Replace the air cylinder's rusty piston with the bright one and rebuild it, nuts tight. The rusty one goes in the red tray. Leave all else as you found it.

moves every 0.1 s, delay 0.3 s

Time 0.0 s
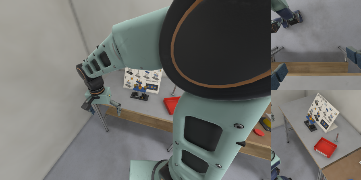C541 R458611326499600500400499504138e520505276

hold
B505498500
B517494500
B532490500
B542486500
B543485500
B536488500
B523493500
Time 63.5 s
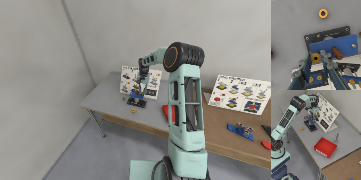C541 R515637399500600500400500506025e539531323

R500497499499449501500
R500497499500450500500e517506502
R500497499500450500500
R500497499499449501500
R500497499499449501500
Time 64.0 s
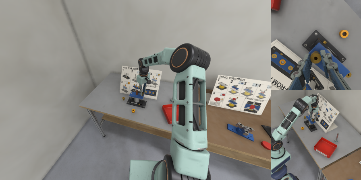C541 R515637399501600500439501421025e546533324

R500497499499449500500
R500496499500449500500
R500496499500449500500
R500499500499449501500
R500501500499453500500
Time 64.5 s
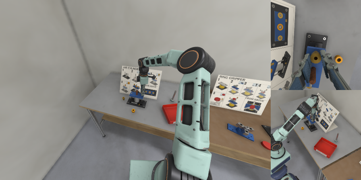C541 R515636399500600501540500408025e554537326

R500500500500471500500e509507503
hold
hold
hold
R500494500
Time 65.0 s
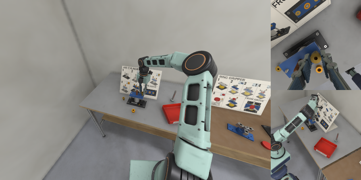C541 R515636399500600500582500443024e558540327

R501487499
R507483497
R516485495500501500500
R526490493500509500500
R532498491499520500500
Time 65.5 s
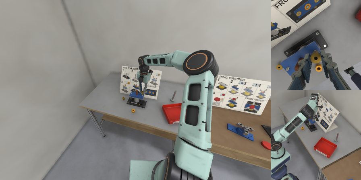C541 R516632398500600500582500443024e559538325

R532509490499532500500
R529520491500541500500
R522529493500546499500
R515534495500546499500
R509537497500545499500
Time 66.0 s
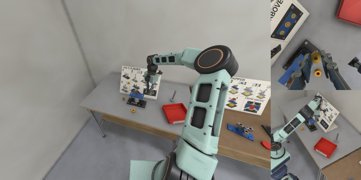C541 R532634394500600500548500412025e564533318

R506537498501545499500e494508510
R503537499501545499500e492509511
R501536499501544500500
R500532500501536500500
R500525500500526500500
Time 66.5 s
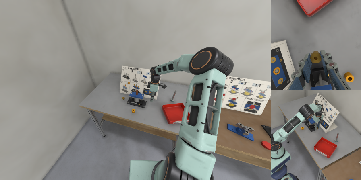C541 R537656392501600500455500411025e560536323

R500517500500514500500
R500511499
R500507499
R500505500
R500503500
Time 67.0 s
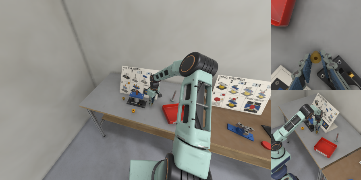C541 R537667392500600500429500430024e557541328

R500501500
hold
hold
R500501500500500500514
R500501500500500500512
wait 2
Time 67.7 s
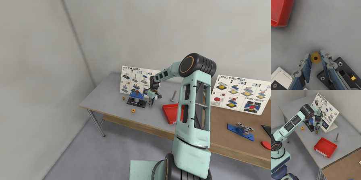C541 R537668392500600500429500430025e557542329

hold
hold
R500489500500501500533
R500477500500502500500
R500463500500510500500
R500455500500522500500
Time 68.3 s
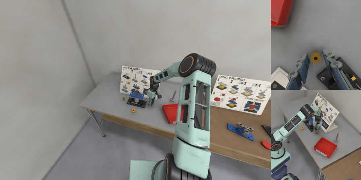C541 R537668392500600500429500430037e557541328

R498449501500535499500
R495449502500544499500
R489452504500548500500
R482454506500550500500
R472462509500549500500e477492496
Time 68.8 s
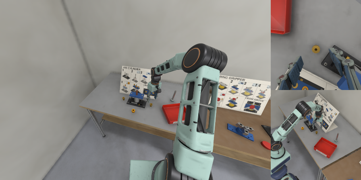C541 R537645392501600500407501464070e550528319

R463472512500548499500e475499503
R456484514500550499500e470506509
R453495515500549500500
R453503515501549500500
R459510513501549499500
